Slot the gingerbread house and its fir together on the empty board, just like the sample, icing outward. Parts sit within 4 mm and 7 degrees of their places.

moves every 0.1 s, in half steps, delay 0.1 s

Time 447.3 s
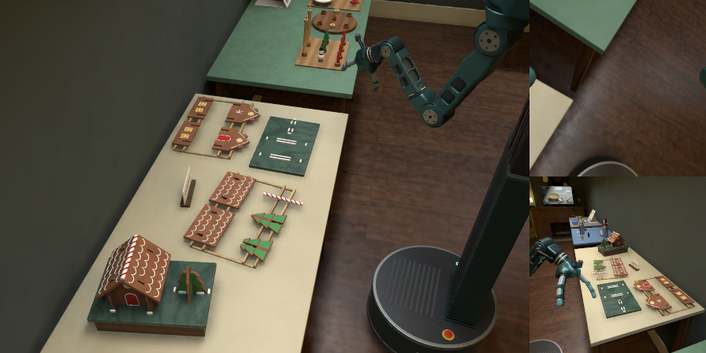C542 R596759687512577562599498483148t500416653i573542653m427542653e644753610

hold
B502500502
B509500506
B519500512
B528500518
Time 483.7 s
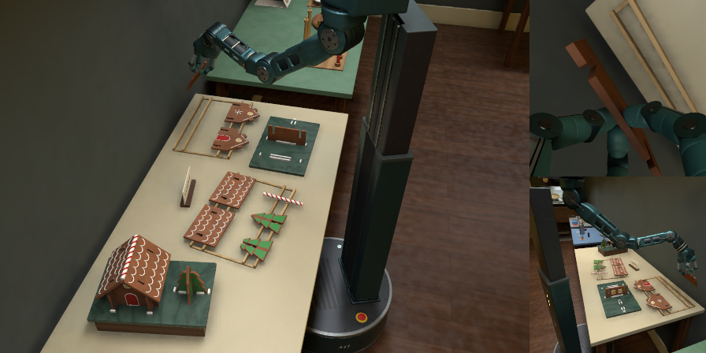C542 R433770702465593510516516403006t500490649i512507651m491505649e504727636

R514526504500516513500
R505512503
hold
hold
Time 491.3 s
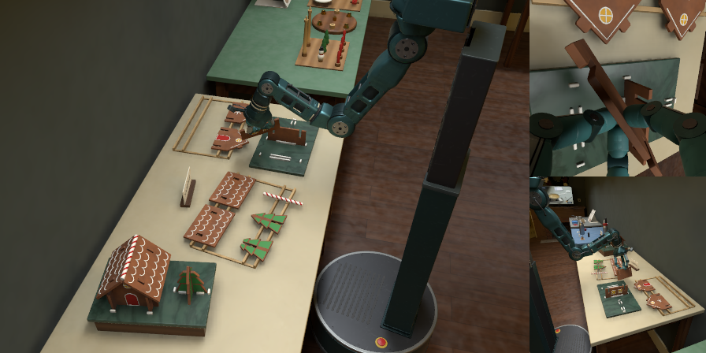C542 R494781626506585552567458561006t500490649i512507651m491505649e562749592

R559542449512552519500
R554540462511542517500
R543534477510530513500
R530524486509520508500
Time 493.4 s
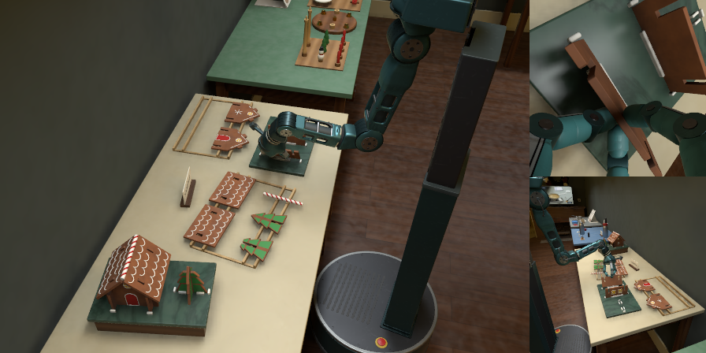C542 R511798613519580557593467516006t500490649i512507651m491505649e582756582

hold
R497502500498500504500
R502502499496500508500
R506500501491500507500
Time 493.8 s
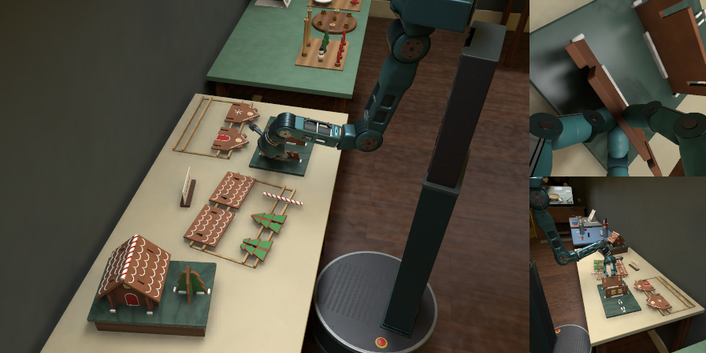C542 R510799613518581556593468516006t500490649i512507651m491505649e582756582

R504496502487500506500
R501494507481500505500
R503494510478500505500
R504496512478500505500
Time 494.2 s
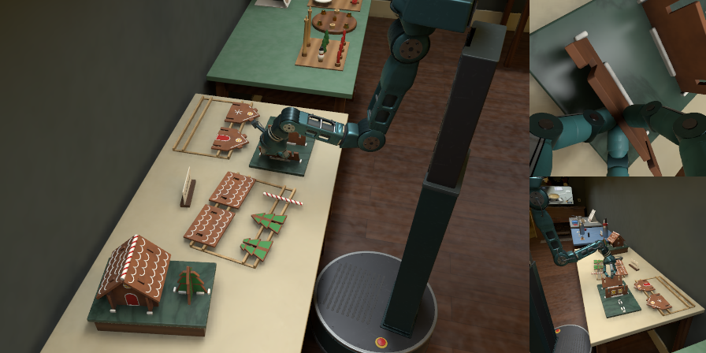C542 R511799613514587548595474519006t500490649i512507651m491505649e584756583

R503496510479500506500
R504496512479500506500
R504496512481500505500
R504498512481500505500
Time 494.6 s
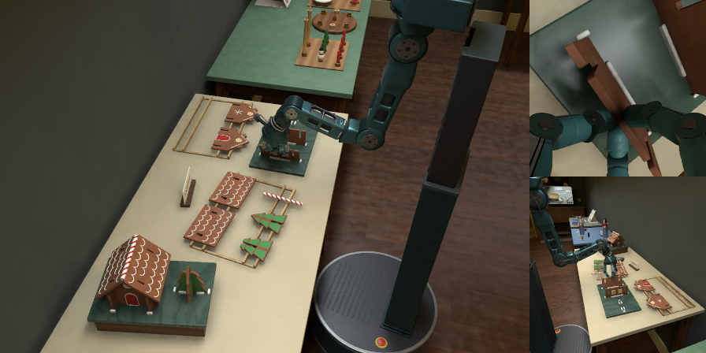C542 R512798615510594534596481523006t500490649i512507651m491505649e585756585

R503498513481500505500
R503500513482502504500
R501500512482500504500
R503500510485500504500
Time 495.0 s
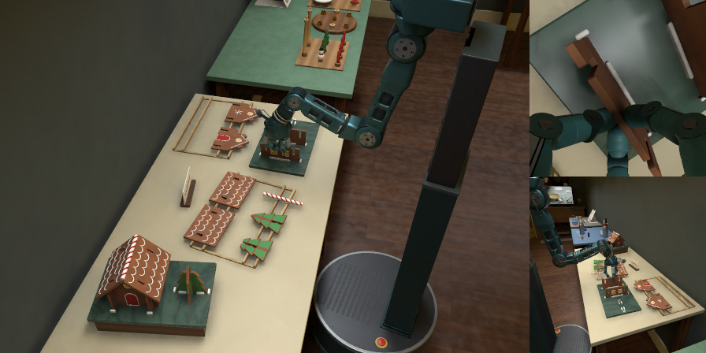C542 R512798618507598520596488524006t500490649i512507651m491505649e585756587

R504502512488500504500
R503502510490502503500
R502502509491502502500
R501502504496500501500
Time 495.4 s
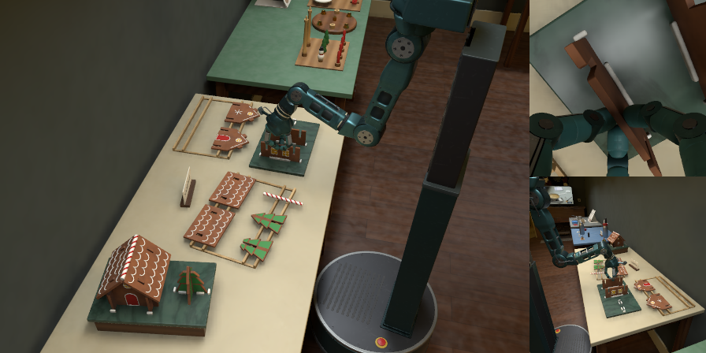C542 R513798620505599511597493525006t500490649i512507651m491505649e584756589

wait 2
Rt500502499i491495496m504498498
Rt500497501i497498499m499501500
Rt500491503i503502501m493504503
Rt500490503i505503502m491505503
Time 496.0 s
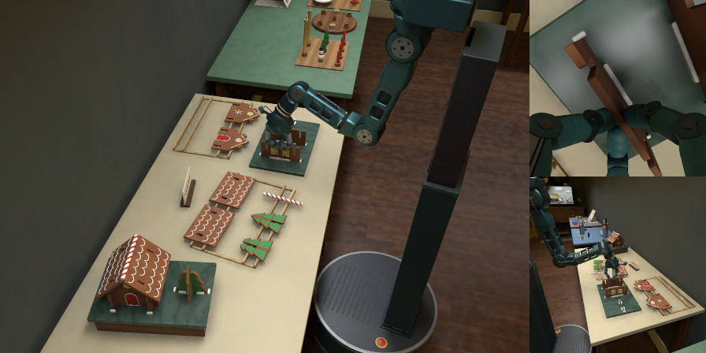C542 R513798620504600509597494525007t500489650i513507651m491505649e584756590

Rt500491502i506503501m491505503
Rt500496501i504502501
Rt500499500m498501500
hold
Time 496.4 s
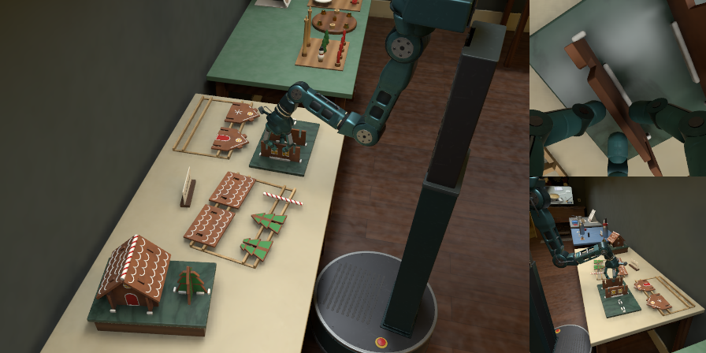C542 R513799620504600509597494525025t500479653i518510652m482510652e584756589

hold
R498496501
R499490498
R499476498
R497462500t500497500i503502500m497502500
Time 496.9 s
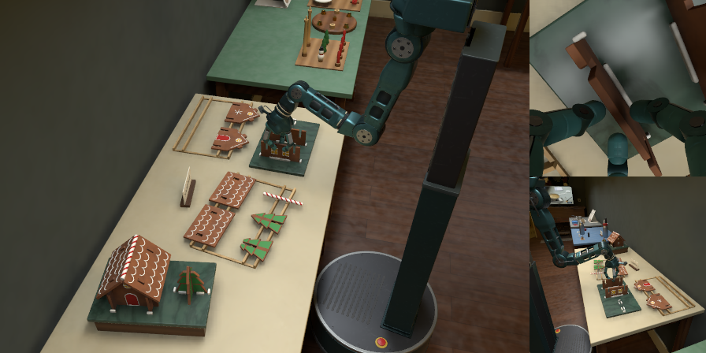C542 R513798620504600509597494525026t500479652i518511653m482511652e584756590

R489450509503498508500t500493500i506504500m494504500
R479448522504496515500
R465458543507496522500
R454474564511498527500
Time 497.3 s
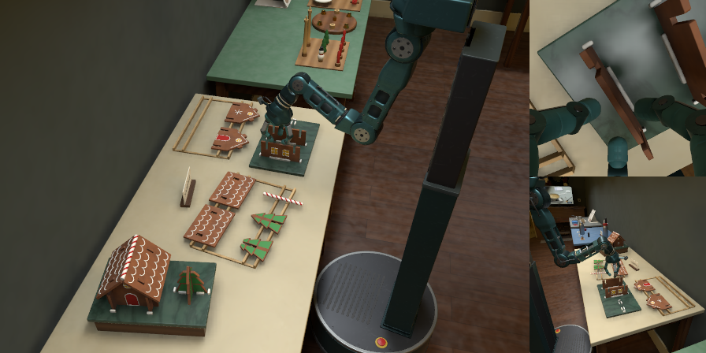C542 R510788622499599510596499527037t500473652i523513653m477513652e582755591

R446490581512500529500
R443500593514502527500
R447508598517506525500
R452510601520508525500
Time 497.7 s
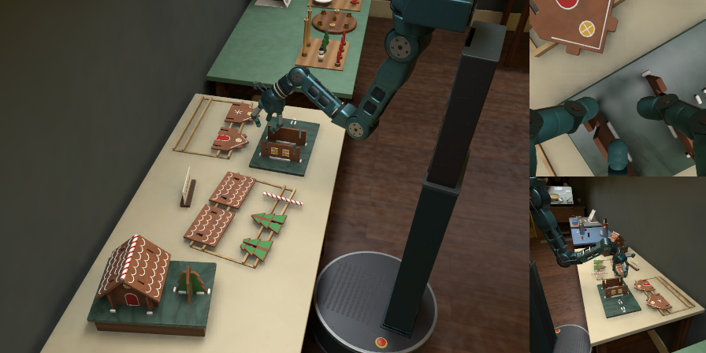C542 R499785639479596519595515527040t500472652i524514653m476514652e578754596

R464512603521510524500
R475516607523512523500
R486528605523516520500
R496538602522518515500
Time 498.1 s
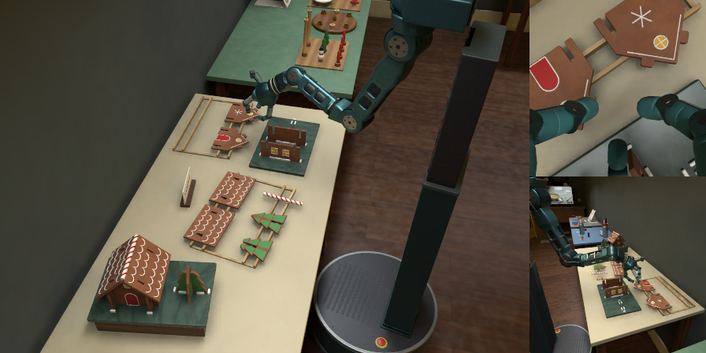C542 R490787661465587534593528524040t500472652i524514653m476514652e575752602

R504550586519518511500
R506554572518516506500
R504550548513512500500
R504536528507510499500
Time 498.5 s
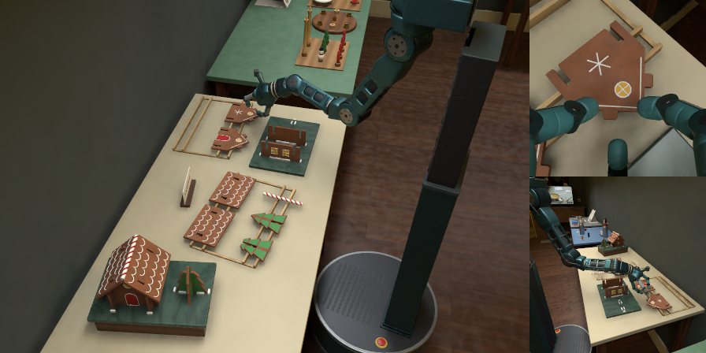C542 R490797681464578550593533516040t500472652i524514653m476514652e573749608

R501520512
hold
R500500500502500499500
hold
